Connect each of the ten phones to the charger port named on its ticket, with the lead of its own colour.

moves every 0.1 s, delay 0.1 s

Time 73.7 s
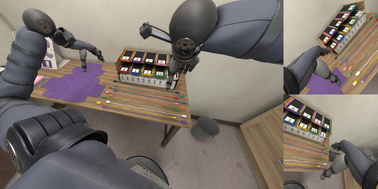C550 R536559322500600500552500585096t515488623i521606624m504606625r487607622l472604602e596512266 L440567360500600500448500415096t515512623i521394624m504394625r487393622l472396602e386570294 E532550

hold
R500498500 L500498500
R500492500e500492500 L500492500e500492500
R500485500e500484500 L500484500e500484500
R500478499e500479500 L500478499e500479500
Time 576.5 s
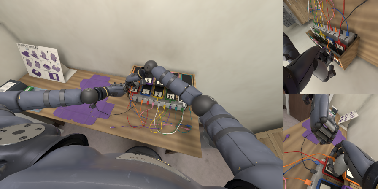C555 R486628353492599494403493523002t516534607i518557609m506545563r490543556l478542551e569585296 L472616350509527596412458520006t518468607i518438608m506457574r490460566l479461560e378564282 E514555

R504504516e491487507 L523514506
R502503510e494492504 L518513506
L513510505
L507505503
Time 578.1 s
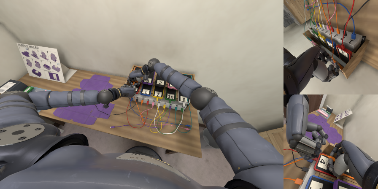C555 R489630363486599493405488529002t516534607i518557609m506545563r490543556l478542551e566577300 L484624355509527596412458520006t518468607i518438608m506457574r490460566l479461560e387576292 E514555

R501500503e498495502 L507504509
R501500503e498495502 L506504509
R502500503e499495502 L505504508
L504503508
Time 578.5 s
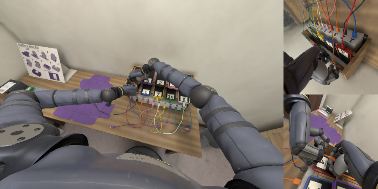C555 R488630364486599492405488528002t517534607i518557609m506545563r490543556l478542551e565575301 L487625359509527596412458520006t518468607i518438608m506457574r490460566l479461560e390578295 E514555

R502500504 L503504507
hold
L501501502
hold
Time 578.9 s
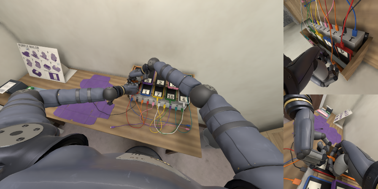C555 R488630365486599492405488528002t517534607i518556609m506545563r490543556l478542551e564575301 L488626361509527596412458520006t518468607i518438608m506457574r490460566l479461560e391579297 E514555

R503500503
hold
hold
hold
L501501501
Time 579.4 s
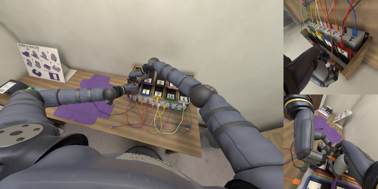C555 R489630365486599492405488528002t517534607i518556609m506545563r490543556l478542551e564575301 L488626361509527596412458520006t518468607i518438608m506457574r490460566l479461560e392579297 E514555

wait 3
R503500500
R503500498
hold
hold
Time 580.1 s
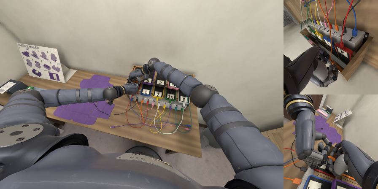C555 R489630364486599493405488528002t516534607i518557609m506545563r490543556l478542551e566575301 L488627361509527596412458520006t518468607i518438608m506457574r490460566l479461560e392579297 E514555

R501500501
R501500502
R502500503
R502500504
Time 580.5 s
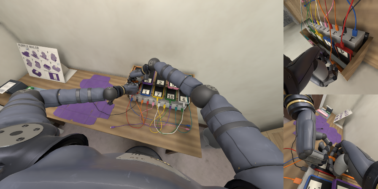C555 R489630364486599493405488528002t516534607i518557609m506545563r490543556l478542551e566575301 L488627361509527596412458520006t518468607i518438608m506457574r490460566l479461560e392579297 E514555

R502500504
R502500504
hold
hold
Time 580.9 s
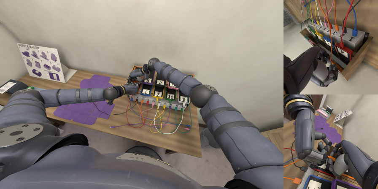C555 R489630365486599492405488528002t517534607i518557609m506545563r490543556l478542551e565575301 L488627361509527596412458520006t518468607i518438608m506457574r490460566l479461560e392579297 E514555

hold
R502500501
R501499498
hold
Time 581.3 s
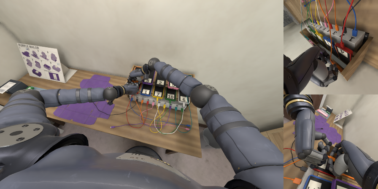C555 R489630365486599493405488528002t517534607i518557609m506545563r490543556l478542551e565575301 L488627361509527596412458520006t518468607i518438608m506457574r490460566l479461560e392579297 E514555

R500499499
R500499500
R501499502
R501499503
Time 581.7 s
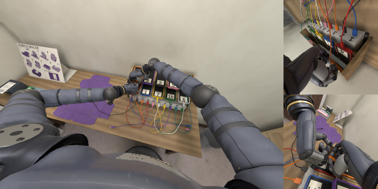C555 R489630364486599493405488529002t516534607i518557609m506545563r490543556l478542551e566575301 L488627361509527596412458520006t518468607i518438608m506457574r490460566l479461560e392579297 E514555

R501499503
R501499503
R502500504
hold
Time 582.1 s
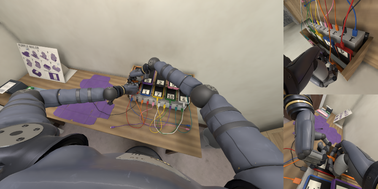C555 R489630365486599493405488528002t517534607i518556609m506545563r490543556l478542551e565575301 L488627361509527596412458520006t518468607i518438608m506457574r490460566l479461560e392579297 E514555

hold
hold
hold
hold
hold
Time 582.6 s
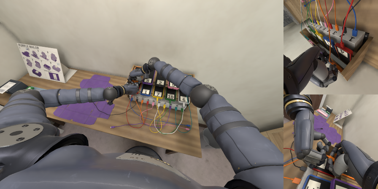C555 R489630365486599493405488528002t518534607i518556609m506545563r490543556l478542551e565575301 L488627361509527596412458520006t518468607i518438608m506457574r490460566l479461560e392579297 E514555

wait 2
R502502501
hold
R501503502
hold
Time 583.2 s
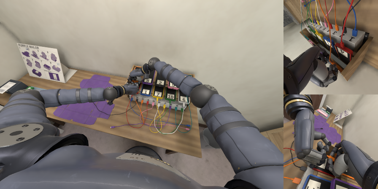C555 R489630365486599493405488528002t517534607i518557609m506545563r490543556l478542551e565575301 L488627361509527596412458520006t518468607i518438608m506457574r490460566l479461560e392579297 E514555

R502502502
R502501503
hold
hold
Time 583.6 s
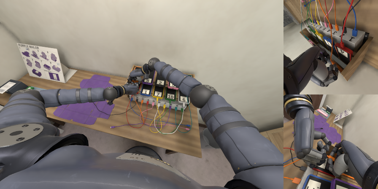C555 R489630365486599493405488528002t518534607i518557609m506545563r490543556l478542551e564575301 L488627361509527596412458520006t518468607i518438608m506457574r490460566l479461560e392579297 E514555

hold
R502501502
hold
hold
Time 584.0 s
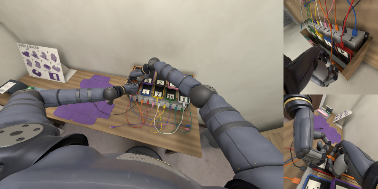C555 R489630365486599493405488528002t518534607i518557609m506545563r490543556l478542551e564575301 L488627361509527596412458520006t518468607i518438608m506457574r490460566l479461560e392579297 E514555

R501500500
R500500497
R499499496
R499499495
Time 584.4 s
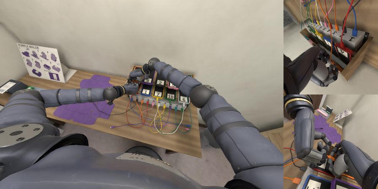C555 R489630365486599493405488528002t518534607i518557609m506545563r490543556l478542551e565575301 L488627361509527596412458520006t518468607i518438608m506457574r490460566l479461560e392579297 E514555

hold
hold
hold
hold
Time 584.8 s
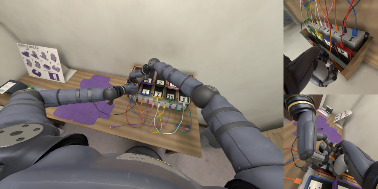C555 R489630364486599493405488529002t517534607i518557609m506545563r490543556l478542551e566575300 L488627361509527596412458520006t518468607i518438608m506457574r490460566l479461560e392579297 E514555

hold
hold
R500500500503501499500
R500500500505501498500
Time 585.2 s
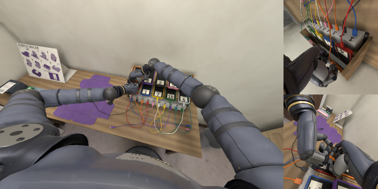C555 R489630363486599493405488529001t517534607i518557609m506545563r490543556l478542551e566575300 L488627361509527596412458520006t518468607i518438608m506457574r490460566l479461560e392579296 E514555

R500500501507502497500
R500500501507502497500
R500501501
R501500502
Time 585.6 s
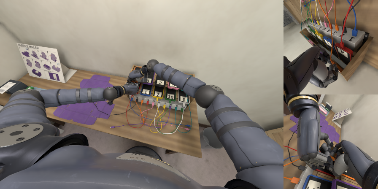C555 R489630364490599503405489530001t517534607i518557609m506545563r490543556l478542551e570575300 L488627361509527596412458520006t518468607i518438608m506457574r490460566l479461560e391579297 E514555

hold
R500500500
hold
hold
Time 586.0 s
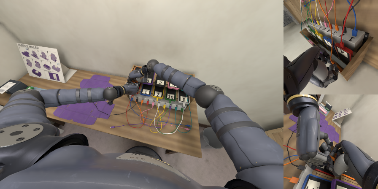C555 R489630365490599503405489530001t517534607i518557609m506545563r490543556l478542551e570575300 L488627361509527596412458520006t518468607i518438608m506457574r490460566l479461560e392579296 E514555

hold
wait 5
R500500501
R500500502
R501500503
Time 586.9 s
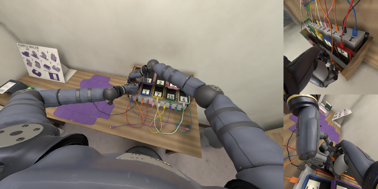C555 R489631365490599503405489530001t517534607i518557609m506545563r490543556l478542551e569575300 L488627361509527596412458520006t518468607i518438608m506457574r490460566l479461560e392579297 E514555

hold
R501500503
R502500504
hold
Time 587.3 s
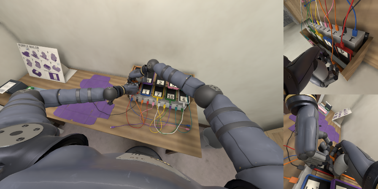C555 R489631366490599503405489530002t517534607i518557609m506545563r490543556l478542551e569575301 L488627361509527596412458520006t518468607i518438608m506457574r490460566l479461560e392579297 E514555

hold
Ri505479483
hold
R501500502
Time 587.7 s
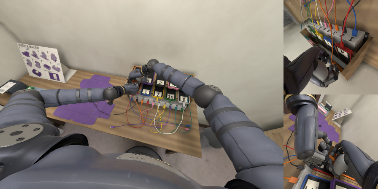C555 R489631366490599503405489530002t518534607i518557609m506545563r490543556l478542551e569575301 L488627361509527596412458520006t518468607i518438608m506457574r490460566l479461560e392579297 E514555

R501500500
R500499497
R500499497e505496501
R500499498
